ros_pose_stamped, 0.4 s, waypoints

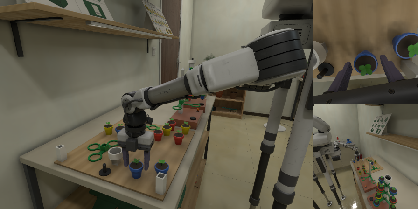R 590 309 55, 0 0 -100, -99 -15 0, 62. Base. Camera 329 758 434, 37 -88 -30, -92 -39 1
pose: {position: {x: 0.5902, y: 0.3093, z: 0.0554}, orientation: {x: -0.757, y: 0.653, z: 0.000, w: 0.002}}
gripper: {position: 0.0621}
base: {forward: 0.0000, left: 0.0000, turn_left: 0.000}

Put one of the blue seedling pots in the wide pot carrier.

pose: {position: {x: 0.5901, y: 0.3093, z: 0.0556}, orientation: {x: -0.757, y: 0.653, z: 0.000, w: 0.002}}
gripper: {position: 0.0461}
base: {forward: 0.0007, left: 0.0006, turn_left: -0.001}
